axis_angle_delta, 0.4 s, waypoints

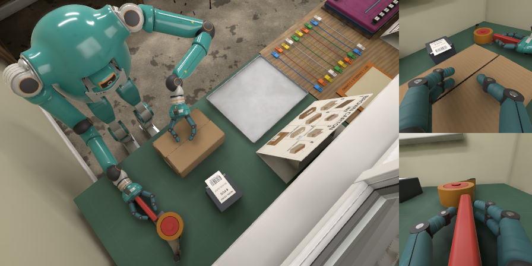R 686 -191 27, 99 9 -9, 9 -100 0, 32, tips 0 -25 145, 12 24 147, -12 24 147. L 551 114 126, 76 -42 -49, -57 -80 -19, 40, tips 0 30 146, 12 -28 146, -12 -28 147. Base. Camera 896 -59 1096, -30 23 -93, 64 77 -2

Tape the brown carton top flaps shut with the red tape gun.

right position: 0.2 0.0 0.0; rotation: -0.29 0.96 0.01 0.1; gripper: 2.3; thumb: 0.0 0.5 0.0; index: 0.0 -0.5 0.0; middle: 0.0 -0.5 0.0
left position: 0.1 0.0 -0.5; rotation: 0.29 0.95 0.11 0.5; gripper: 4.0; thumb: 0.0 0.1 0.0; index: 0.0 0.0 0.0; middle: 0.0 0.2 0.0
base: 0.0 0.0 0.0
